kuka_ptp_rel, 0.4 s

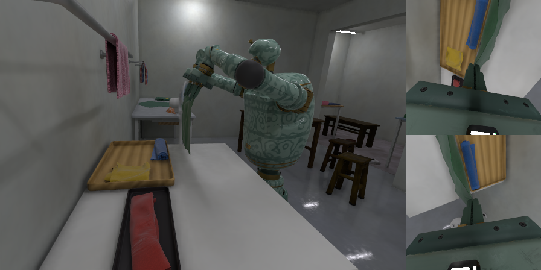R joints 114 26 -76 108 128 -126 34, 492 -78 295, 43 2 -90, 90 0 43, 2. L joints 115 27 -78 108 128 -124 34, 492 81 292, 42 -1 -91, -91 -1 -42, 2. Torso joints 299. Base. Camera 661 1030 386, -23 -94 -26, -97 22 6

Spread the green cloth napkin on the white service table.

R: PTP_REL {A1 -1.15, A2 -0.26, A3 -0.19, A4 -1.26, A5 -0.53, A6 0.04, A7 -1.19}
R: GRIP(4.4)
L: PTP_REL {A1 -1.17, A2 -0.34, A3 -0.15, A4 -1.36, A5 -0.43, A6 0.11, A7 -1.17}
L: GRIP(4.4)
